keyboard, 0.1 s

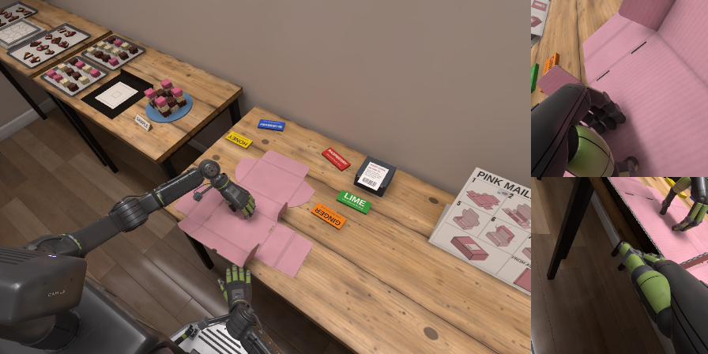R -184 1052 287, -13 99 6, -15 -7 99, 28, tips 56 104 74, 26 141 101, 4 153 102, -17 144 98, -40 123 85. L -177 1026 602, 1 100 1, -86 1 52, 43, tips 15 -19 123, 21 -77 125, 4 -77 125, -12 -79 122, -28 -81 109. Base. Camera 1842, -6 80 60, 100 8 0

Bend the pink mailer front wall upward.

R> a1 r8 w6 k1 e1 l2 L> z3
